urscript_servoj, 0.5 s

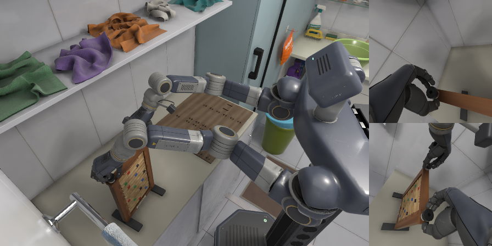R joints 17 91 -64 61 82 -77 -6, 621 -26 1142, -1 0 -100, 67 74 -1, 34, tips 14 22 125, 24 71 125, 6 72 126, -10 40 60, -21 40 54. L joints -34 92 64 55 -76 -75 -1, 689 152 1142, 0 0 -100, -95 -30 0, 33, tips 15 -23 125, 24 -71 126, 6 -71 125, -10 -41 59, -22 -41 53. Torso joints 611. Base. Camera 377 571 1852, 9 -70 -70, -99 -14 0
servoj([0.2947, 1.5941, -1.1145, 1.0594, 1.4238, -1.3422, -0.1023]) # right
rq_move(164) # right
set_thumb([0.014, 0.022, 0.125]) # right
set_index([0.024, 0.071, 0.125]) # right
set_middle([0.006, 0.072, 0.126]) # right
set_ring([-0.010, 0.040, 0.060]) # right
set_little([-0.021, 0.040, 0.054]) # right
servoj([-0.5986, 1.6083, 1.1240, 0.9664, -1.3191, -1.3121, -0.0181]) # left
rq_move(166) # left
set_thumb([0.015, -0.023, 0.125]) # left
set_index([0.024, -0.071, 0.126]) # left
set_middle([0.006, -0.071, 0.125]) # left
set_ring([-0.010, -0.041, 0.059]) # left
set_little([-0.022, -0.041, 0.053]) # left
set_torso([0.611])
set_base([0.000, 0.000, 0.0000])

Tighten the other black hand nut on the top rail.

servoj([0.1773, 1.5988, -0.9960, 0.7251, 1.6310, -1.5289, -0.8126]) # right
rq_move(165) # right
set_thumb([0.015, 0.023, 0.125]) # right
set_middle([0.007, 0.072, 0.126]) # right
set_ring([-0.010, 0.040, 0.065]) # right
set_little([-0.021, 0.039, 0.058]) # right
servoj([-0.5558, 1.5941, 0.9797, 0.7216, -1.5543, -1.4718, 0.7034]) # left
rq_move(165) # left
set_thumb([0.015, -0.022, 0.125]) # left
set_ring([-0.010, -0.040, 0.065]) # left
set_little([-0.021, -0.039, 0.059]) # left
set_base([0.000, 0.000, -0.0002])
